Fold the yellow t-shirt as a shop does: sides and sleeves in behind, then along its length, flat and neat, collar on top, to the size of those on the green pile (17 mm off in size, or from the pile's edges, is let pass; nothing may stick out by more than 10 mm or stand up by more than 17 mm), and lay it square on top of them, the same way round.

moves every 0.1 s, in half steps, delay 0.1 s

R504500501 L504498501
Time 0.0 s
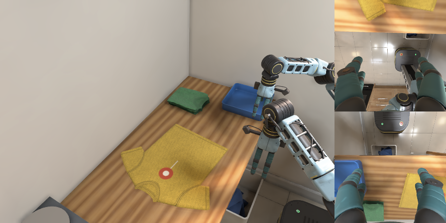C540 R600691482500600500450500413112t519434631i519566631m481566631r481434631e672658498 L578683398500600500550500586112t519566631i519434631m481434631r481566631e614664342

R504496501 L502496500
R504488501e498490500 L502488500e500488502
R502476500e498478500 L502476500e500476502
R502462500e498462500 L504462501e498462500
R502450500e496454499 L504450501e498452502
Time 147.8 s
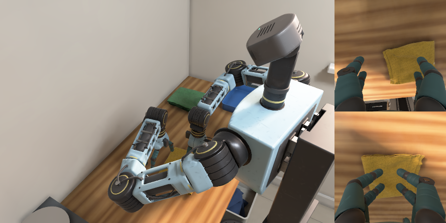C540 R522720437498600497451497413029t518477630i519522630m481522630r481478630e571653496 L482711430497600501565501576112t519565631i519436631m481436631r481565632e465667357

R504512535493500505500 L484440452503524507500
R503512537491500504500 L485434450501526506500
R505512538491500504500 L485432448501528508500
R505512540491498504500 L485426447503530509500
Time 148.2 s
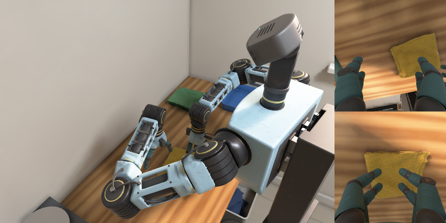C540 R523722443496600492451491413035t518475631i519526631m481526631r481475631e577654500 L479701422494600504575502566112t519565631i519434631m481434631r481567631e463661349

R505514540493498505500 L485424447503530509500
R503516537493500507500 L485420447503530509500
R504516535491500506500 L485418447503532509500
R504516533491500506500 L487414447503532509500
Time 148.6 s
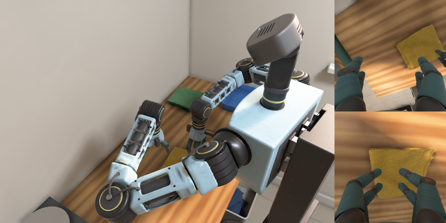C540 R523725449493599487452486413035t518475631i519526631m481526631r481474631e584654503 L476688413489599508585505552112t519566631i519434631m481434631r481567631e462654339

R504516533491498504500 L489414447503532509500
R503516531491498504500 L491412448502532511500
R503516529491498504500 L491412450502530513500
R502516525491500506500 L492410452501528514500
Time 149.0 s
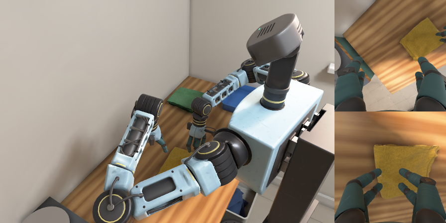C540 R523727455491598482453479414035t518475631i519526631m481526631r481474631e590655504 L474673404485598512593510535112t519566631i519434631m481434631r481567631e464645329

R502516521491500506500 L494412452501528514500
R503518519491500506500 L496412453501528516500
R501518516491498504500 L498412455501526516500
R502516513491498504500 L500414457501526514500
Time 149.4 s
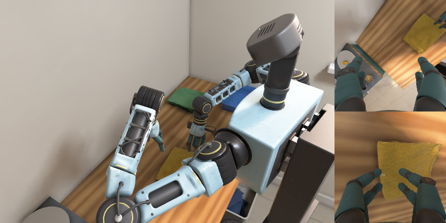C540 R523730458487596476455473415035t518475631i519526631m481526631r481474631e595656505 L472658396479596517597518519112t519566631i519434631m481434631r481567631e468637320

R500514510493500505500 L499416459501524514500
R501514508493500505500 L501420462501524514500
R501514506493500505500 L503422464500522512500
R501514506 L504426466500522512500e507486495
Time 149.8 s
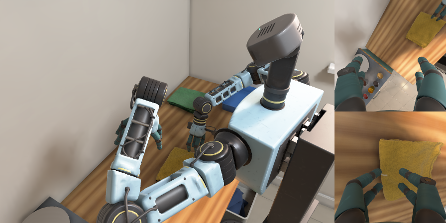C540 R523733460485595471456468416035t518475631i519526631m481526631r481474631e597658505 L472644390473594521596527505112t519566631i519434631m481434631r481567631e471633315

R501514506495500503500 L503432470500520512500e505486495
R501512504495500503500 L505442474500518510500e510484492
R502510502 L504450478501514508500e512482492
R502506502498500502500 L503458482501512506500e510482492
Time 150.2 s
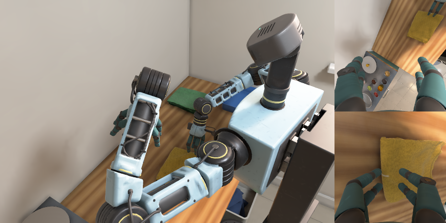C540 R522735461484593469456464417035t518475631i519526631m481526631r481474631e599659505 L472633385470592525594533494112t519566631i519434631m481434631r481567631e472630314

R502506500498500502500 L504464487501510506500e507488495
R502506500498500502500 L504468489501508506500e507490497
L504476491e507490495
Le507492493
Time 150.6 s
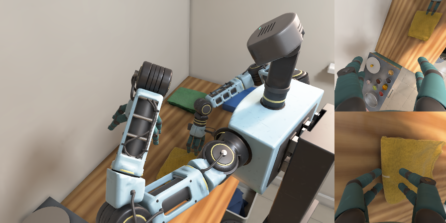C540 R522737461483593467457463418035t518475631i519526631m481526631r481474631e599659505 L472627382468591527593536489112t519566631i519434631m481434631r481567631e474627313

hold
hold
hold
hold
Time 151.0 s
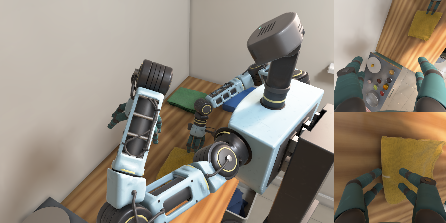C540 R522737461483593467457463418035t518475631i519526631m481526631r481474631e599659505 L472626382468591527592536488112t519566631i519434631m481434631r481567631e474626312

R502502500
R502506500
R502510500
R502512500
R502514502
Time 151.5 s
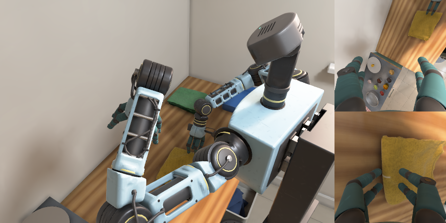C540 R522738461483593467457463418035t518475631i519526631m481526631r481474631e599660504 L472626382468591527592536488112t519566631i519434631m481434631r481567631e474626312

R502514502
R502514502
R502514500
R502514500498502502500
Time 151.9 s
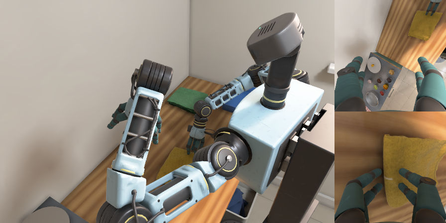C540 R522740461483593467457463418035t518475631i519526631m481526631r481474631e599661504 L472626382468591527592536488112t519566631i519434631m481434631r481567631e474626312

R502512500
hold
R504502501500500500500
hold
